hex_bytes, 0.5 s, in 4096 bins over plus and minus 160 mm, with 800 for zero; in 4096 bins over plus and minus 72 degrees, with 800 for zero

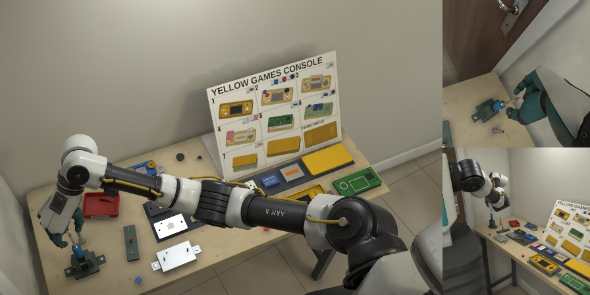R -316 1011 482, 0 100 0, -54 0 -84, 17, tips 15 24 125, 15 69 126, 7 44 74, -10 40 66, -21 39 59. Base. Camera 1993, 3 80 60, 100 -4 0

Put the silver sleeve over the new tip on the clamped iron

78779F5F580080085DD1C800800800800800800800800800800800800800800800800800800
